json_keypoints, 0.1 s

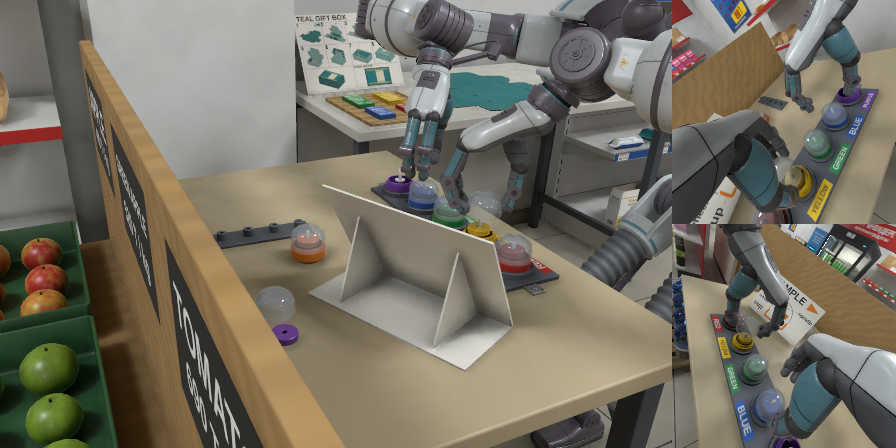R 615 -22 99, 0 0 -100, 76 64 0, 65, tips 22 15 153, 30 101 155, 6 100 155. L 614 147 90, 0 0 -100, -87 50 0, 47, tips 22 -21 153, 30 -88 154, 6 -89 155. Base. Camera 1214 885 477, -38 -82 -43, -91 42 1
{"right": {"points": [614.8, -21.9, 218.6, 582.1, -48.9, 98.5, 647.1, 5.9, 98.6], "thumb": [21.7, 15.1, 153.3], "index": [29.9, 100.6, 154.8], "middle": [5.6, 100.4, 154.7]}, "left": {"points": [614.2, 147.0, 209.7, 584.8, 163.5, 89.7, 643.0, 129.9, 89.7], "thumb": [21.7, -20.9, 153.3], "index": [30.3, -88.0, 154.5], "middle": [5.6, -88.9, 154.7]}, "base": [0.0, 0.0, 0.000]}

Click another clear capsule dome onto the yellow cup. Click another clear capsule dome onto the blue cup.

{"right": {"points": [615.1, -21.8, 218.7, 582.3, -48.8, 98.7, 647.3, 5.9, 98.7], "thumb": [21.4, 15.0, 153.3], "index": [30.0, 101.1, 154.9], "middle": [5.6, 101.1, 154.8]}, "left": {"points": [614.2, 147.2, 209.8, 591.4, 159.9, 89.8, 636.6, 133.8, 89.8], "thumb": [23.3, -43.5, 149.3], "index": [29.7, -75.5, 151.5], "middle": [6.1, -80.4, 152.5]}}
